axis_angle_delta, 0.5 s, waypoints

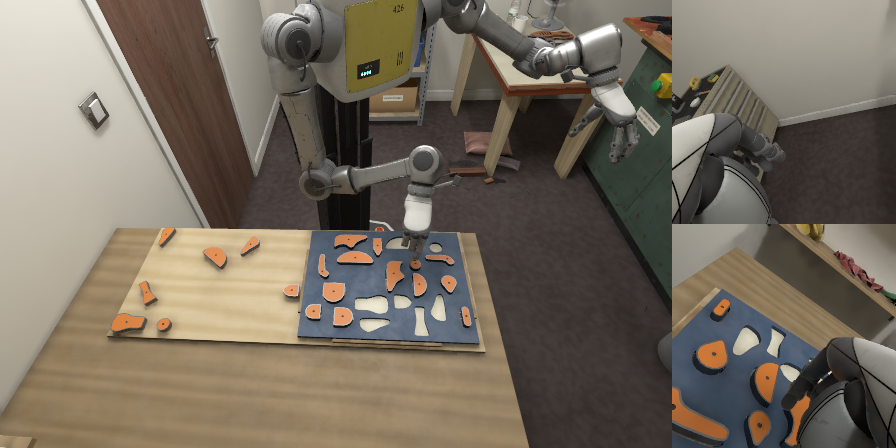R 487 -121 965, 1 -4 -100, 71 -70 3, 33, tips 13 17 134, 16 85 135, 7 47 79, -11 44 71. L 582 341 1162, 0 0 -100, -100 0 0, 104, tips 9 10 133, 25 -112 135, 6 -113 135, -11 -113 131. Base. Camera 893 -568 1737, -58 30 -75, 51 86 -6

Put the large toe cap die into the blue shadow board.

right position: -11.4 -16.8 0.1; rotation: 0.05 0.03 -1.00 11.3; gripper: 3.4; thumb: 0.0 -0.1 0.0; index: 0.0 0.1 0.0; middle: 0.0 0.0 0.0; ring: 0.0 0.0 0.0
left position: 0.0 0.0 0.0; rotation: 0.76 -0.64 0.12 0.1
base: 0.0 0.0 0.0
